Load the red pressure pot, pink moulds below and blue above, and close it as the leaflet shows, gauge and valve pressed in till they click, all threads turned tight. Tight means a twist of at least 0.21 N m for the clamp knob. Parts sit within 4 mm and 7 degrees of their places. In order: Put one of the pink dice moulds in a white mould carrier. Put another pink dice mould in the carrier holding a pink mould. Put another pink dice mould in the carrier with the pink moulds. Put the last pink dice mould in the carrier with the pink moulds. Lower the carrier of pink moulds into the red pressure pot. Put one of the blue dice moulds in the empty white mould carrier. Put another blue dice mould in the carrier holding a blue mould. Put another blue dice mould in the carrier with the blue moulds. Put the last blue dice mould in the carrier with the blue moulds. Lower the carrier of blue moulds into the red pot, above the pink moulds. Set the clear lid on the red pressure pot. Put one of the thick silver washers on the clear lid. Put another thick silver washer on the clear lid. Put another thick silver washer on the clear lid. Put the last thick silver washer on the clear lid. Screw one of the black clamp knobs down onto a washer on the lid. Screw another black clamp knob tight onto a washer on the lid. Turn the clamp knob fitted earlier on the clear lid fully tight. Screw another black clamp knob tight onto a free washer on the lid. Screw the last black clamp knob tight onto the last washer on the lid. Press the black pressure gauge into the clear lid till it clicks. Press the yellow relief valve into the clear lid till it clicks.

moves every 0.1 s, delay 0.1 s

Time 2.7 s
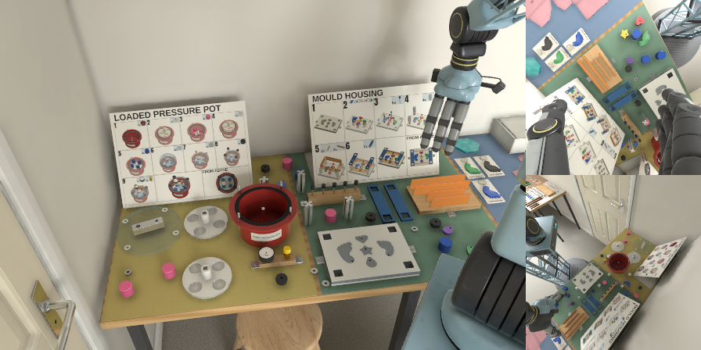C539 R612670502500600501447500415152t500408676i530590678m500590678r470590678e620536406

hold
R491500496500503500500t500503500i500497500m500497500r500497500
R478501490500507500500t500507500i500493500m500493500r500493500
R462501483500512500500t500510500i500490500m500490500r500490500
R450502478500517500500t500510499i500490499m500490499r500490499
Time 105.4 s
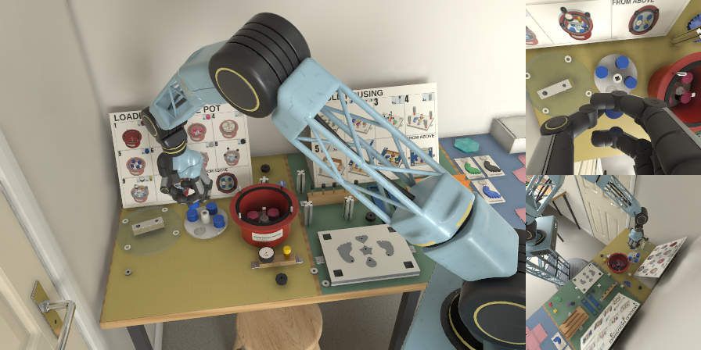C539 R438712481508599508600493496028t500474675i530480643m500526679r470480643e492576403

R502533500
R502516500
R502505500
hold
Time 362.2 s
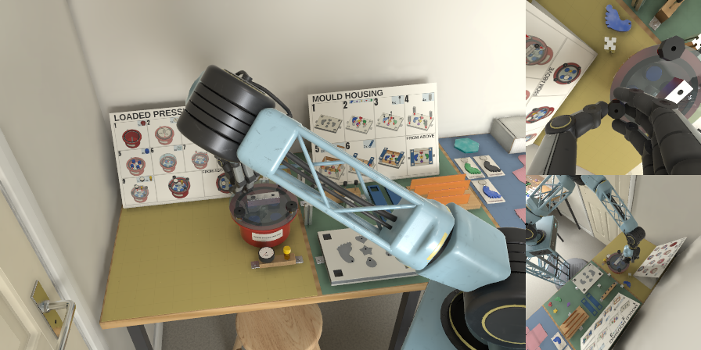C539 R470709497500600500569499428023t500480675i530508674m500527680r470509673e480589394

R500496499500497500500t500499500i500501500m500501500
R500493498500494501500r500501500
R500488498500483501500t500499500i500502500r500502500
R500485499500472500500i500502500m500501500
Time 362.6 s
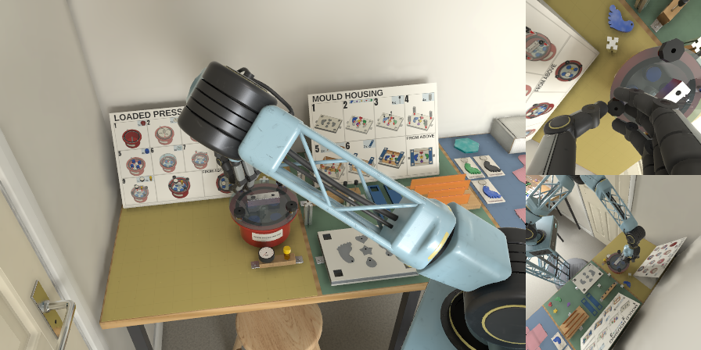C539 R469706496500600500577500436027t500478675i530509674m500529680r470510673e482586394

R500489500500462500500t500496500i500505501m500504500r500505501e511484503
R500496499500456500500t500492500i500513503m500505499r500513503
R500500499500453500500t500490500i500517503r500516503
R501500499500453500500i500515503m500501499r500514503
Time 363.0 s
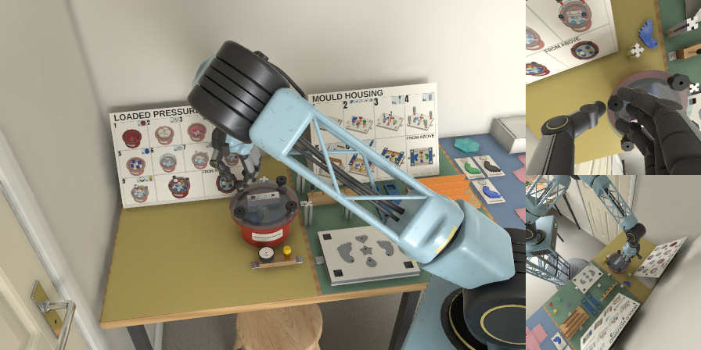C539 R469704496500600500600500491037t500472676i530520676m500533679r470520676e487579397

R500499499500453500500m500499499r500509502
R500500498500453500500i500505501m500498499r500505501e514487510
R501500498500453500500r500503501
R501500499499453500500m500498500
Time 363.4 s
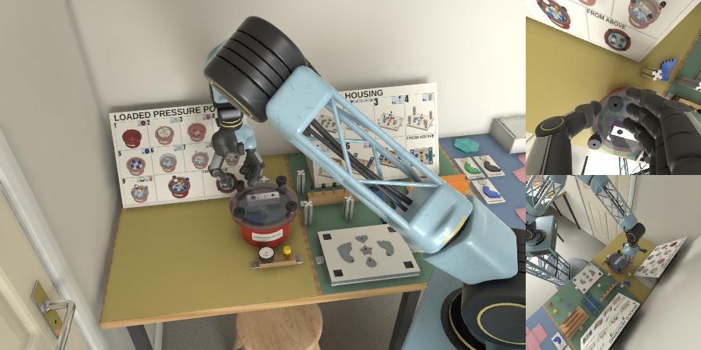C539 R469704496500600500582499557040t500468676i530530678m500532678r470529678e493573401

R501499500499452500500m500499500
R501500500500452500500e516488512
R502500499500452501500
R502500499499451500500
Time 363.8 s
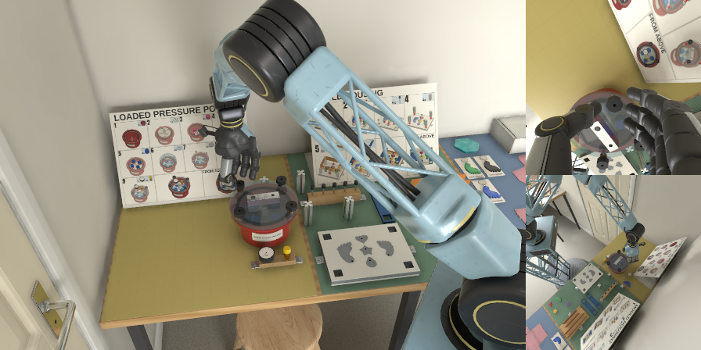C539 R470704495500600500535499594040t500468676i530530678m500531678r470530678e499569405

R502499500499451500500
R501500500500451500500e516492512
R501499500500452501500
R501500500499452500500
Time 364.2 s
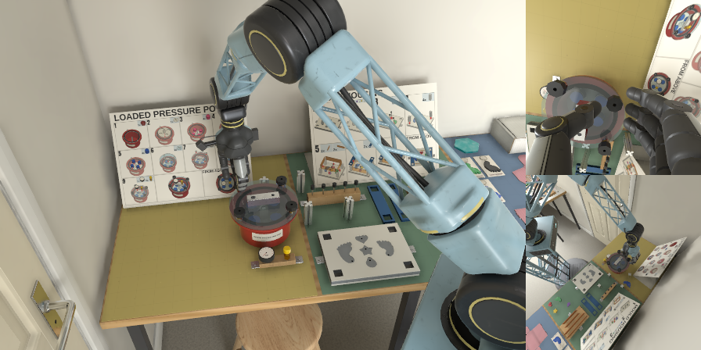C539 R470704495500600500465500594040t500468676i530530678m500531678r470530678e506565410

R502500502499451500500
R501500501500449500500
R501499501500449500500
R501500501499449500500e516497514
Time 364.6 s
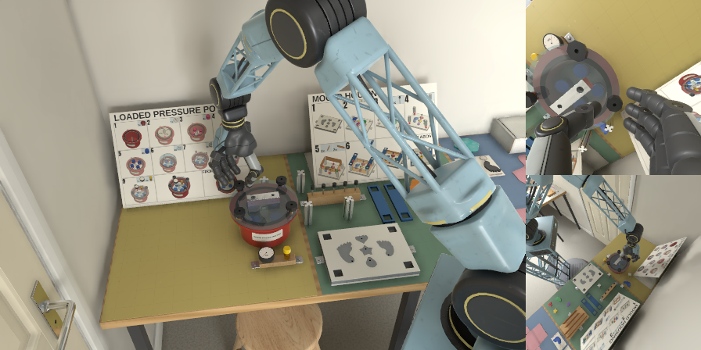C539 R471703496500600500411500546040t500468676i530530678m500531678r470530678e514562417

R500500502499449500500
R500500501499449500500
R500501501500450501500
R500507501500450501500
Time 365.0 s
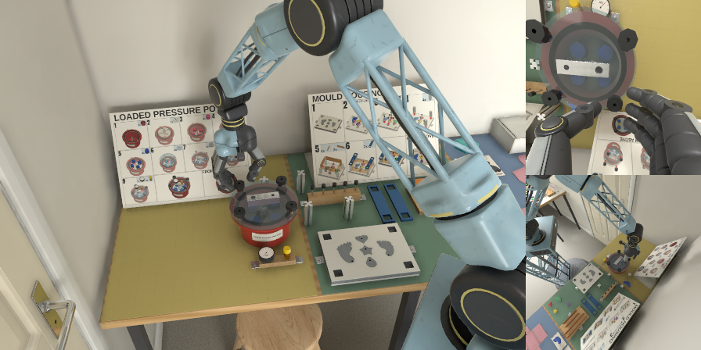C539 R471704496500600500406500465040t500468676i530530678m500531678r470530678e523561425

R499513501500451500500
R499511500499465500500
R500505500499484500500
hold
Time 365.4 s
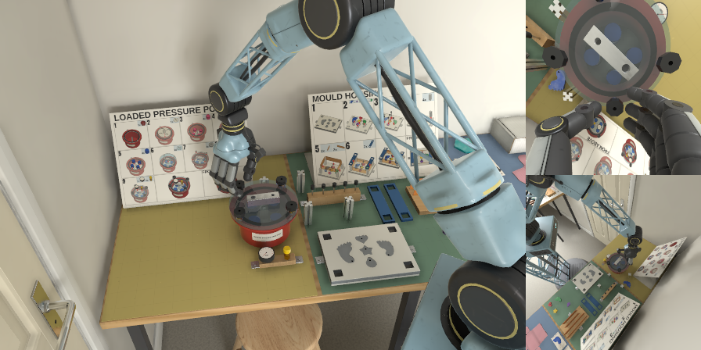C539 R471707497500600500435500424040t500468676i530530678m500531678r470530678e528563430

R500500500
Rm500499500r500499500
R500502500500499500500t500503500i500497500m500496500r500496500
R500504500500496500500t500507500i500493500m500492500r500492500
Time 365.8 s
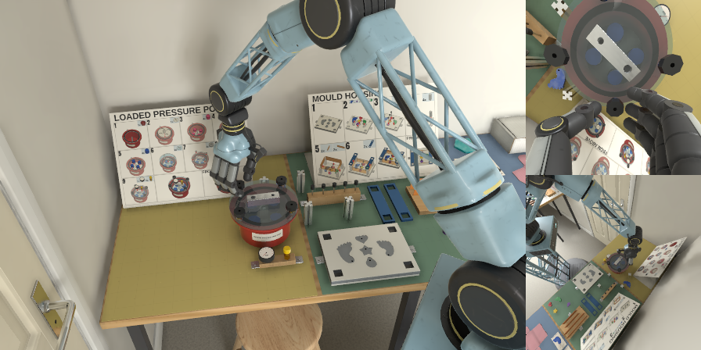C539 R471708497500600500435500424038t500468676i530530678m500530678r470529678e528563431

R500504500t500510500i500490500m500490500r500490500
R500502500500502500500t500511500i500489500m500489500r500490500
R501500500501518500500t500501499i500501500m500499499r500500499
R501500500501537500500t500506496i500500498m500495497r500499498
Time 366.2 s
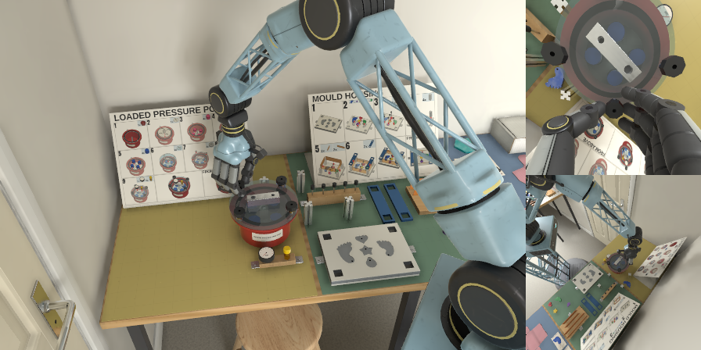C539 R471709497500600500430500429026t500476676i530520678m500525679r470519678e527563430

R501500499501549500500t500515493i500497497m500490495r500496497e481500483
R500500499500553500500t500518492i500493497m500487495r500493497
R500499499500553500500t500518493i500492498m500484496r500491498
R499499499500552500500
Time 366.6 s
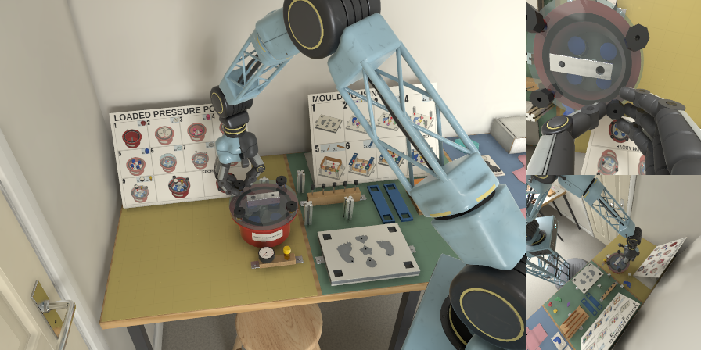C539 R471709496500600499400500494024t500479673i530516675m500527678r470514675e520564424

R498498499501551500500m500482495
R498499499501551499500t500517494i500497500m500481495r500497500e477504481
R498499499500550499500m500481494
R497499500500550499500t500518493i500498500m500480494
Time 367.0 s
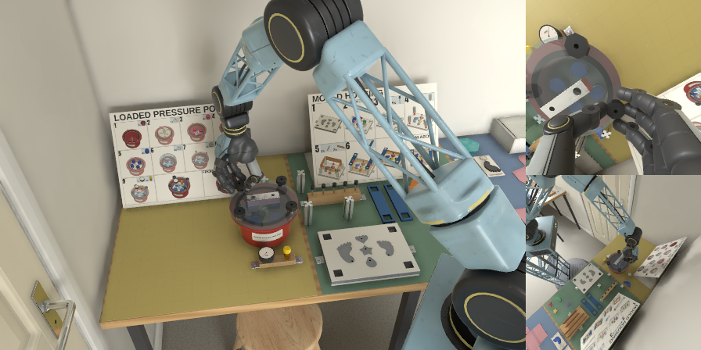C539 R471709495500600500423500563023t500479674i530512674m500526678r470510674e511565417

R498499500500550500500i500498499m500479494r500498499
R497499500501550500500t500519492i500498500
R498499501501550499500e479510482
R498499501500549499500r500499500
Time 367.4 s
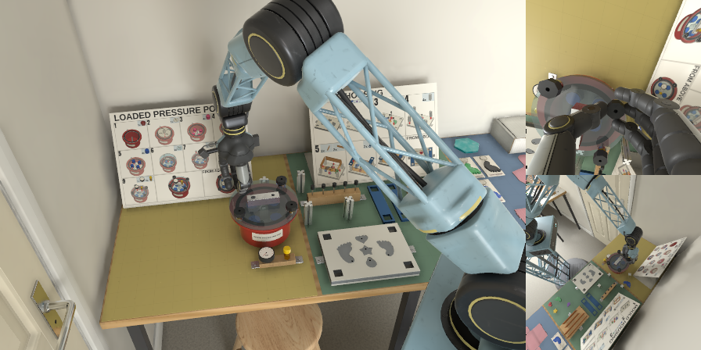C539 R470709495500600500476500597023t500480674i530510674m500526679r470508674e506567413

R497499501500549500500
R498499502500549500500
R498499502500549500500e480514485
R498499502500548500500
